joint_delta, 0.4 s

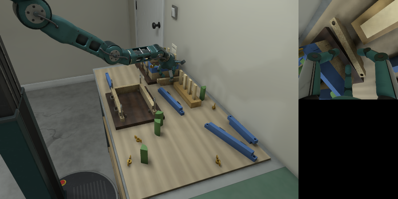R joints -17 45 39 22 -30 161, 694 227 67, 22 22 -95, -88 -38 -29, 53, tips 0 -35 152, 31 18 152, -30 17 152. Torso joints 758. Base. Camera 216 -878 709, 25 79 -56, 95 -31 -2

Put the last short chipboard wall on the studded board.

R499520418540559457501t500500500i500500500m500500500
